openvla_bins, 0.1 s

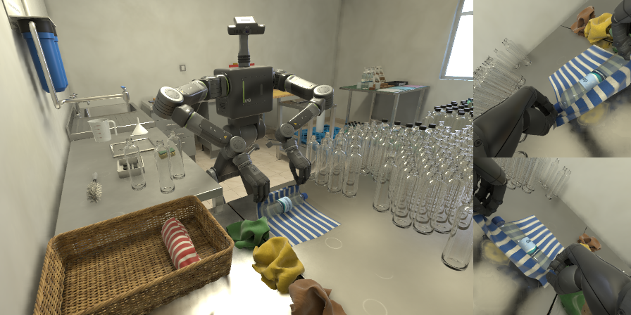R 96 157 987, 9 92 37, 70 20 -68, 0, tips 16 45 121, 19 59 126, 3 51 123, -13 49 122, -27 51 110. L 264 106 1092, 5 93 36, -53 -28 80, 0, tips 14 -50 120, 19 -56 125, 3 -54 124, -13 -51 122, -28 -52 110. Base. Camera 604, -4 -92 -38

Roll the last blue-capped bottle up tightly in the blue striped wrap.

131 129 124 128 128 128 0 128 128 128 128 128 128 128 128 128 128 128 128 128 128 128 131 128 124 128 128 128 0 128 128 128 128 128 128 128 128 128 128 128 128 128 128 128 128 128 128
